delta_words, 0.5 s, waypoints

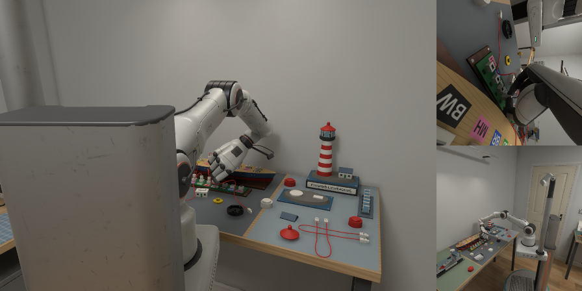R -26 505 1168, -59 75 30, -42 3 -90, 0, tips 24 55 153, 26 79 156, 10 64 89, -14 61 80, -31 59 73. Base. Camera 534, -1 29 96, 100 2 0

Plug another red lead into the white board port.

R right 2 down 11 near 1 tipaway 0t505524486i505476485m500500500r500500500l501500500 B500501500
